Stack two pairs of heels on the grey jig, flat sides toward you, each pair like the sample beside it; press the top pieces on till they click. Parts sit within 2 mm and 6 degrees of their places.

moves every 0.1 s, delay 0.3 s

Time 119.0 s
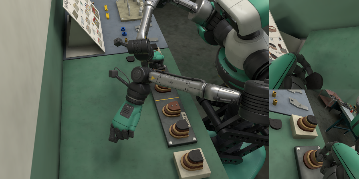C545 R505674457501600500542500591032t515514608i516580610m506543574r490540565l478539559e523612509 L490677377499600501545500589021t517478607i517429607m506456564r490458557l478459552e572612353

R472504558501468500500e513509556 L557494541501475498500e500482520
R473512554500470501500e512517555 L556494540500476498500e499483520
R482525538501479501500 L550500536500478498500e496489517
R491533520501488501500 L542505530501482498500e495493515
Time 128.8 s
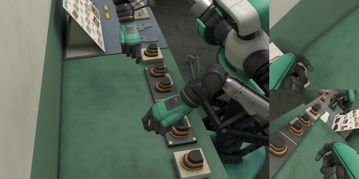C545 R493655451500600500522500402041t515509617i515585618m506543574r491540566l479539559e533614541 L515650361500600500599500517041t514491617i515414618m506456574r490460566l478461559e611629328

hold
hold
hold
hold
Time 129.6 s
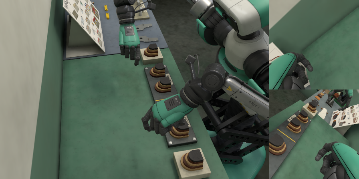C545 R493657451500600500518500402041t515509617i515585618m506543574r491540566l479539559e532615542 L515650361500600500599500517041t514491617i515414618m506456574r490460566l478461559e611629328

hold
hold
hold
hold
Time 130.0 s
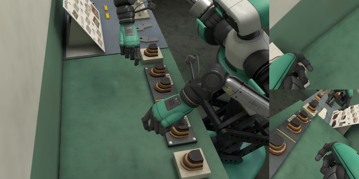C545 R493657451500600500518500402041t515509617i515585618m506543574r491540566l479539559e532615542 L515650361500600500599500517041t514491617i515414618m506456574r490460566l478461559e611629328

done
